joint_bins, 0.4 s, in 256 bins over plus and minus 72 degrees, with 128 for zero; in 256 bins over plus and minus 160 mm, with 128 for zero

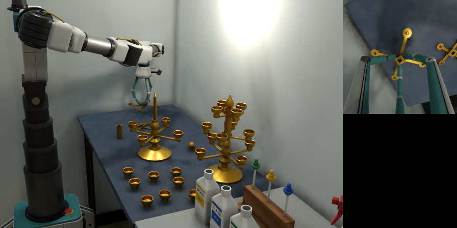R joints 72 -12 -84 45 -111 84 18, 544 225 61, 0 0 -100, -78 -62 0, 25, tips 0 -19 198, 15 9 199, -17 10 199. Torso joints 373. Base. Camera -6 -1597 719, 34 87 -35, 93 -35 2

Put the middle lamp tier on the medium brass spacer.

130 131 129 133 129 130 127 15 128 128 128 128 128 128 128 128 128 128 128 128 128
